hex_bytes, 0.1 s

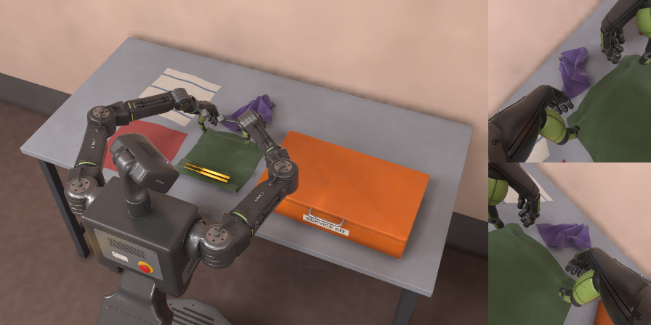R -12 1506 1485, -4 100 0, 21 1 98, 36, tips 15 21 125, 21 72 126, 4 72 126, -12 73 121, -28 75 109. L -168 1511 1568, 4 100 -3, -67 0 -75, 37, tips 14 -21 124, 21 -72 126, 4 -73 125, -12 -74 121, -27 -75 110. Base. Camera 1562, -2 74 67, 100 2 0

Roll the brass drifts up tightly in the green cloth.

7F28248508008008009FE8008008008008008008008008008008008008008008008147F38468008008009DB800800800800800800800800800800800800800800800800800800
